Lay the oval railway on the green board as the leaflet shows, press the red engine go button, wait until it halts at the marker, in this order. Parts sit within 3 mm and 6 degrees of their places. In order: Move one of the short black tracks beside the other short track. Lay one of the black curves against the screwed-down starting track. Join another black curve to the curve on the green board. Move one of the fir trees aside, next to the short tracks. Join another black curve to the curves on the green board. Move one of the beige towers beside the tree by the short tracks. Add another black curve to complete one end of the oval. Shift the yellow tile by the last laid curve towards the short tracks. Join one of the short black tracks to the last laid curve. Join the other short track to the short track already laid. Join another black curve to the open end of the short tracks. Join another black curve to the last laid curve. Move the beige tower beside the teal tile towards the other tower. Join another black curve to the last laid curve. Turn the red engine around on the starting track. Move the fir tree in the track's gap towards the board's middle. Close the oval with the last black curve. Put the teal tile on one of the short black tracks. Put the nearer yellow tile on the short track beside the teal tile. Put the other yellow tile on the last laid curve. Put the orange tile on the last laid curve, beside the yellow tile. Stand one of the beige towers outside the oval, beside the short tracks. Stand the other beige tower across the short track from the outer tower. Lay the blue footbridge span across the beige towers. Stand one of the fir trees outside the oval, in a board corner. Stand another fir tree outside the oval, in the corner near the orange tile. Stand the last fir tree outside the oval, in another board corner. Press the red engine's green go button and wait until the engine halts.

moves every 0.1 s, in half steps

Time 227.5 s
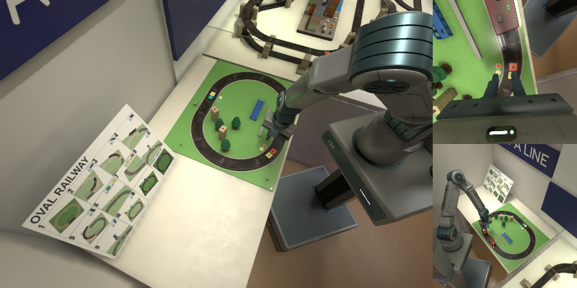C560 R563684364499600499583500444027e571552319

R419430570500438500500e513480518
R410452579500432500500
R405470580503428499500
R403486580503428499500
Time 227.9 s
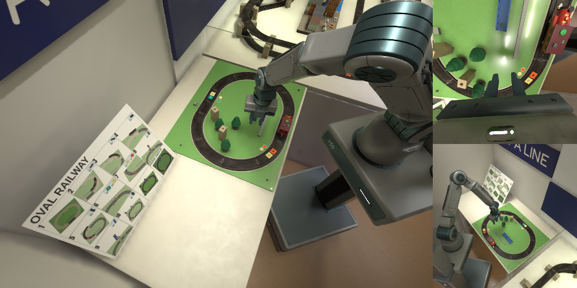C560 R547675377500600499598500482027e570551324

R403494580502428501500
R406500579500428500500
R408500578500430500500
R417500571502438501500
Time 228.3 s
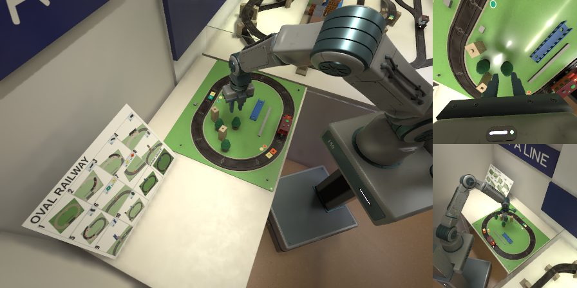C560 R526675395501600499593499537027e563559336

R428500561501446503500e475540550
R447504544501460503500
R463508530500472500500
R481506515500486500500
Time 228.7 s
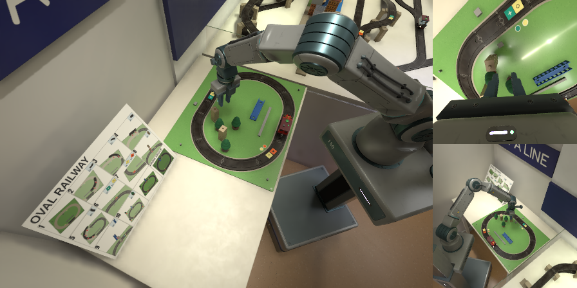C560 R516676403501600500580499560027e559566345

R493502505
hold
hold
hold
B501500500
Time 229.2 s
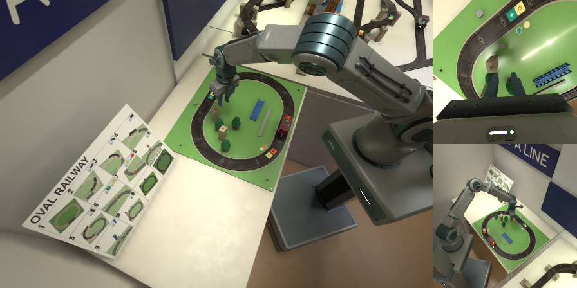C560 R515676403501600500580500561027e558567346

B509500500
B520500500
B528500500
B523500500
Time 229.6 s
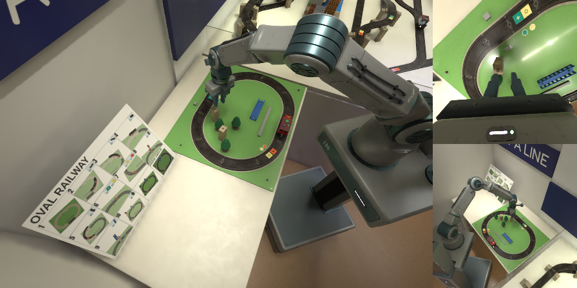C560 R511676402501600500580500560027e552567344

hold
hold
hold
hold
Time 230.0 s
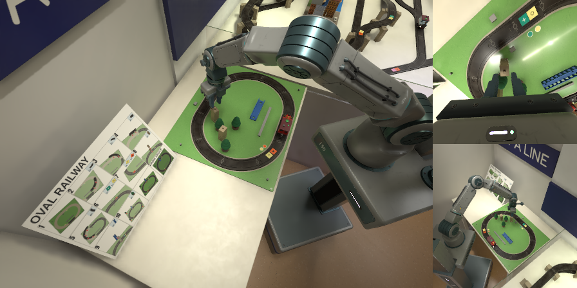C560 R507676401501600500580500560027e549567343

hold
hold
R501506498500500500519
R499514497
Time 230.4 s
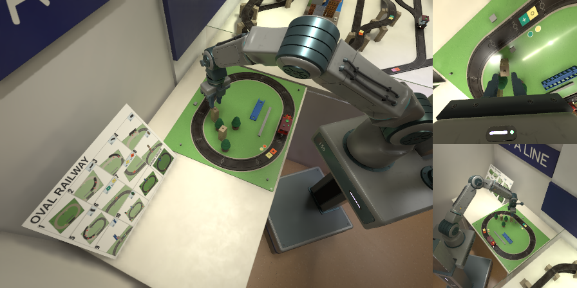C560 R507676401501600500580500560041e549567343

R499514497
hold
hold
hold
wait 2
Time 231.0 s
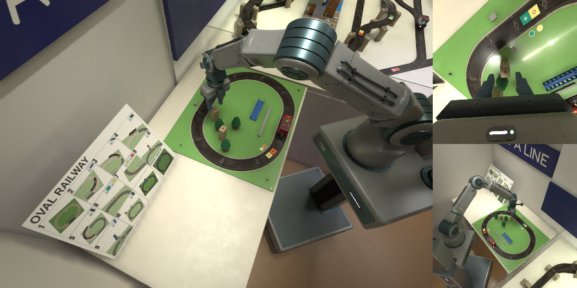C560 R507678401501600500580500560046e549568343

R501510503
R501524503
R501538503
R500542500
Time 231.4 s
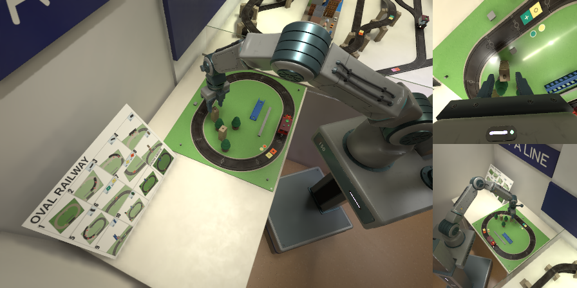C560 R507682401501600500580500560046e548570344

R500542500
R498538499
R500532500
R500522500
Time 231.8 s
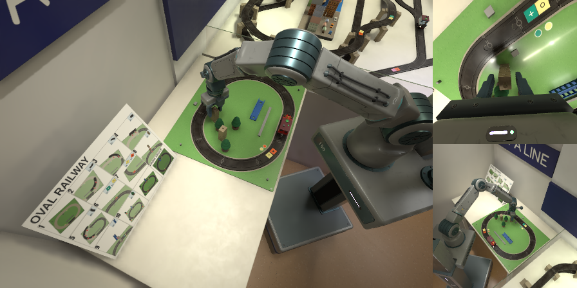C560 R507691401501600500580500560046e546575346

R502514501
R500508500
hold
hold
hold
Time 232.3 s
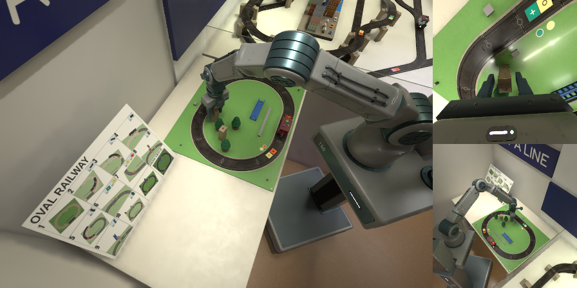C560 R507692401501600500580500560046e545576347

R500500500500500500468
hold
hold
hold
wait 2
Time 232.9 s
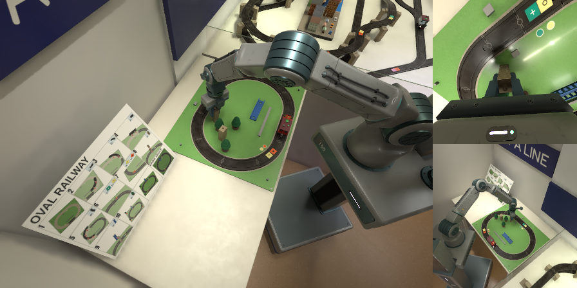C560 R507692401501600500580500560023e545576347

R498470504500504500500
R493444510500512500500
R474428527500534500500
R457436543500556500500
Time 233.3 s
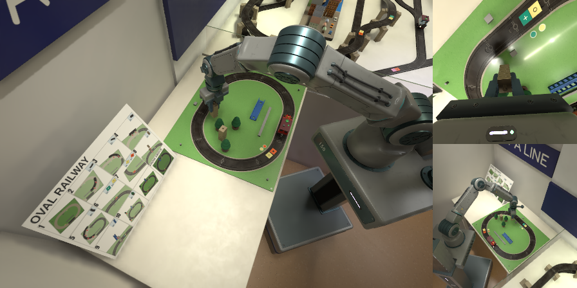C560 R506685402501600500583500556023e547573346

R446456555498570499500e486540517
R445476557500574500500
R443496556500574500500
R442506553499572502500
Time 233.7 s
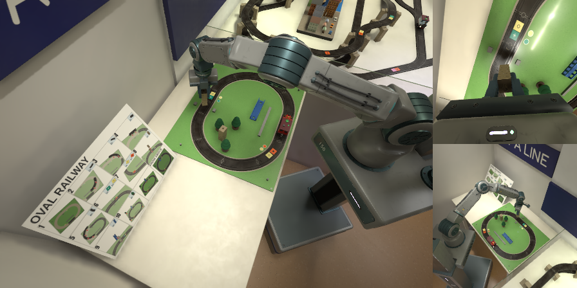C560 R493677414501600499600499504023e543583351

R448516550499566502500
R456524544499558502500
R470532531500542500500
R482538520500526500500
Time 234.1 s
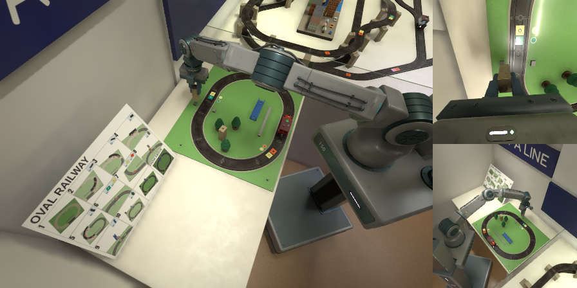C560 R484681423501600499594498465023e543597363

R491526509501512503500
hold
hold
R501498498500500500500
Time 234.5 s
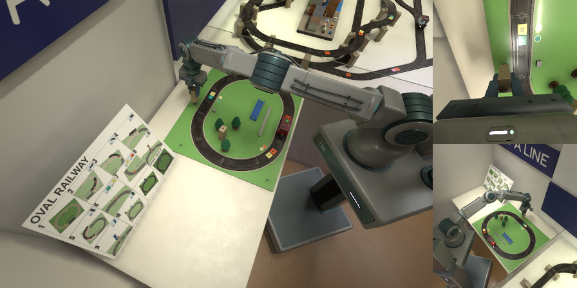C560 R483685424500600499592500460023e543601365

R500500500
R500506500
R500520500
R500526500
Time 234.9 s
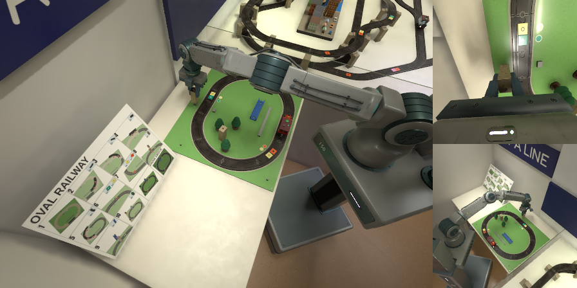C560 R483687424500600499592499460023e543602365

R500520500
R502510501
R500506500
R500508500
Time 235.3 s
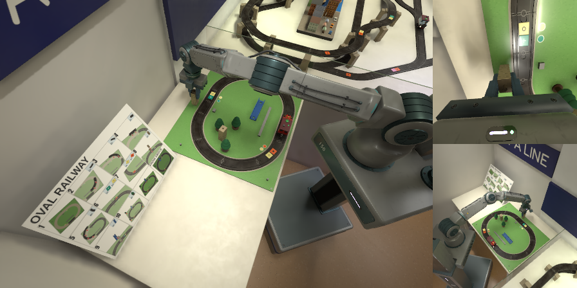C560 R483689424500600499592499460023e543603365

R500510500
R500510500
R500508500
R500506500
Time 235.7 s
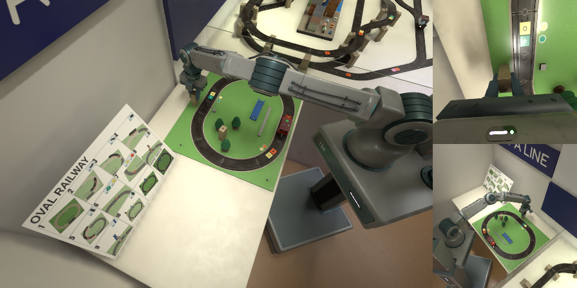C560 R483691424500600499592499460023e543605366

R501506498
hold
hold
R500500500
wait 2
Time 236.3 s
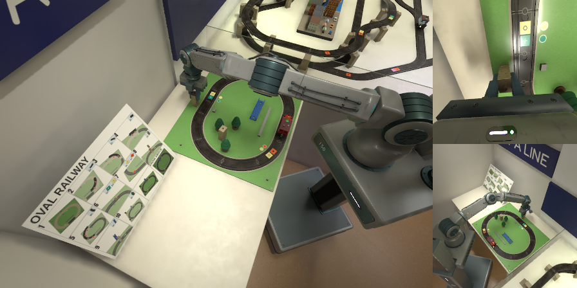C560 R483692424500600499592499460023e542605366

R500500500500500500529
hold
hold
hold
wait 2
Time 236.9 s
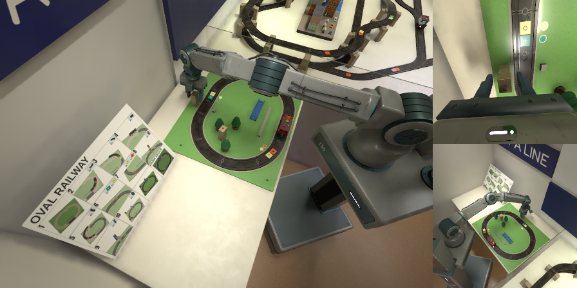C560 R483692424500600499592499460052e543605366

R500472500
R501442498
R508412489500490500500e499438472
R520406472500478500500e500420450
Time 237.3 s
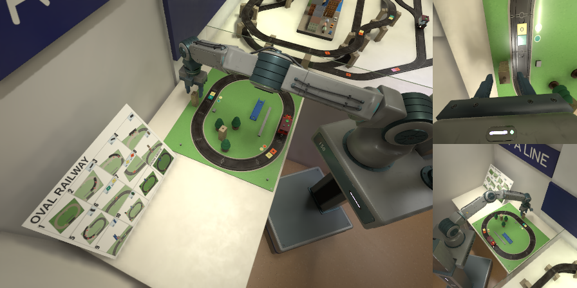C560 R484683423500600499592499462052e543598363

R534426446500456500500
R551456423501438498500
R559484411501428498500
R560492410501426498500
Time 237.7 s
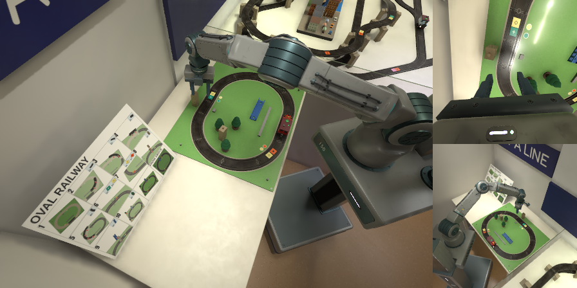C560 R492672410500600499600500499052e544579348

R560498410500426500500
R560500410500426500500e531430437
R560504410503426499500e535436444
R557508410503428499500e536440454
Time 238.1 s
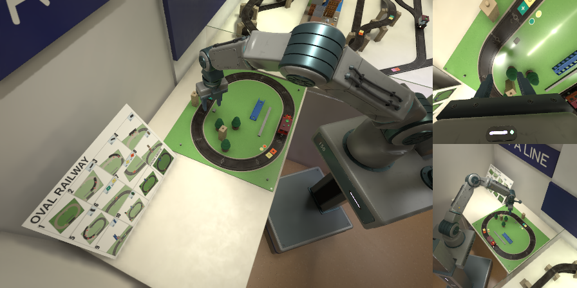C560 R505672392500600500587500548052e551564335

R552512421500436500500e533448468
R545516433500446500500e527462478
R534522450501460498500
R522524467501474498500
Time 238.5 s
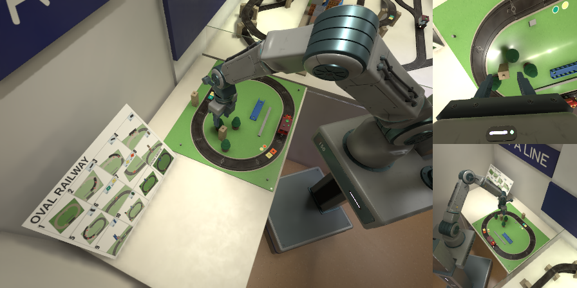C560 R514675378500600500562500578052e557556330

R510518485500488500500
hold
hold
hold
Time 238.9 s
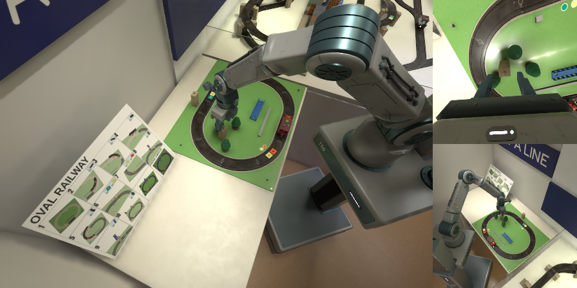C560 R515677376500600500558500581052e557555330

hold
R501512498499500497500
R501524498
R499538497
R498544499
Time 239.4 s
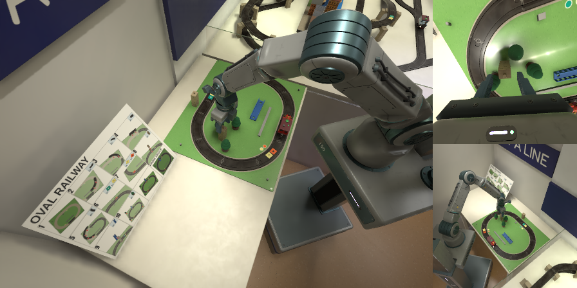C560 R515682375501600500558500581052e555558331

R500546500
R500542500
R500532500
R500522500
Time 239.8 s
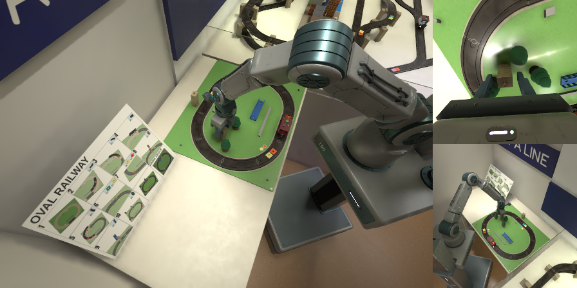C560 R515690375501600500558499581052e551563333

R500514500
hold
R500502500
hold
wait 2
